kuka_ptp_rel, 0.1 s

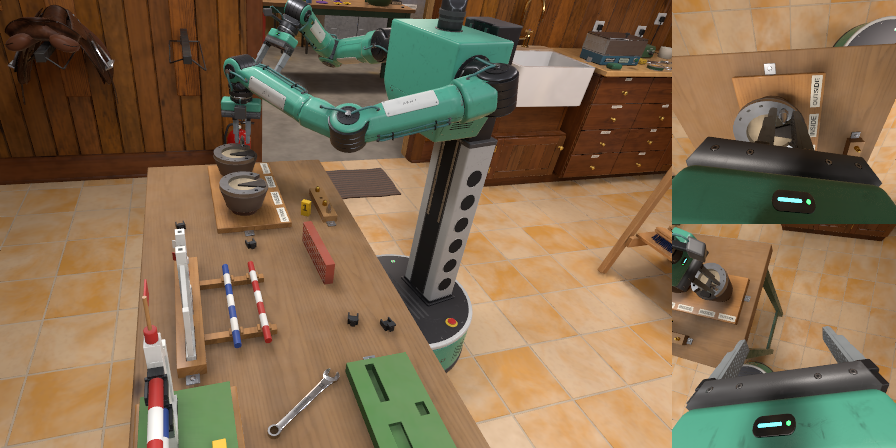R joints -1 72 27 135 -102 89 26, 456 -414 266, 56 12 -82, 20 -98 0, 110. L joints 73 -12 -67 58 61 -103 129, 626 -169 123, 0 1 -100, -91 41 1, 21. Torso joints 657. Base. Camera 1030 1105 698, -43 -72 -55, -88 46 9

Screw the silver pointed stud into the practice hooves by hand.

L: PTP_REL {A1 0.03, A2 -0.07, A3 0.02, A4 -0.28, A5 0.03, A6 -0.02, A7 0.08}
L: GRIP(0.0)
